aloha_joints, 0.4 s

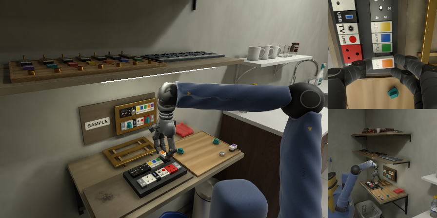R joints 157 11 -109 100 -74 64 155, 531 87 82, 0 1 -100, 93 36 0, 38, tips 0 -31 177, 15 31 178, -15 28 178. Torso joints 186. Base. Camera -209 233 602, 91 -17 -38, -17 -98 2
[2.749, 0.194, -1.909, 1.739, -1.296, 1.116, 2.710, 0.25, 0.000, -0.031, 0.177, 0.015, 0.031, 0.178, -0.015, 0.028, 0.178, 0.186, 0.000, 0.000, 0.000]

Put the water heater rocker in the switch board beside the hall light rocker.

[2.733, 0.198, -1.888, 1.748, -1.303, 1.103, 2.777, 0.13, 0.000, -0.023, 0.174, 0.015, 0.023, 0.176, -0.015, 0.024, 0.177, 0.186, 0.000, 0.000, 0.000]
